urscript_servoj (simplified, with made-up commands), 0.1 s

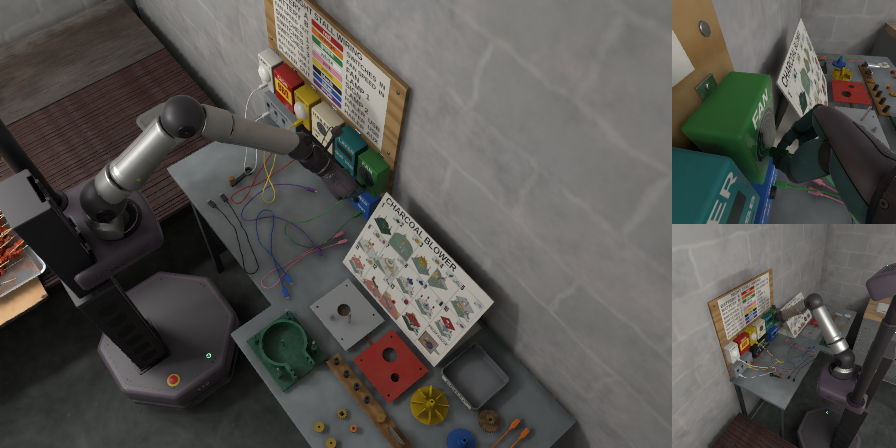R joints 21 47 1 82 104 -30 -29, 678 -309 207, 59 -7 -81, -12 -99 0, 0, tips 15 37 124, 16 57 125, 6 45 62, -10 43 56, -22 42 50. Torso joints 754. Base. Camera 27 -1000 1634, 32 39 -87, 79 -61 1
servoj([0.3579, 0.8269, 0.0173, 1.4240, 1.8162, -0.5268, -0.4996])
rq_move(255)
set_thumb([0.015, 0.037, 0.124])
set_index([0.016, 0.057, 0.125])
set_middle([0.006, 0.045, 0.062])
set_ring([-0.010, 0.043, 0.056])
set_little([-0.022, 0.042, 0.050])
set_torso([0.754])
set_base([0.000, 0.000, 0.0000])

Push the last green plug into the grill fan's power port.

servoj([0.3616, 0.8173, 0.0040, 1.4445, 1.7811, -0.4827, -0.4733])
set_thumb([0.017, 0.042, 0.122])
set_index([0.017, 0.053, 0.124])
set_little([-0.021, 0.042, 0.050])
set_base([0.000, 0.000, 0.0003])
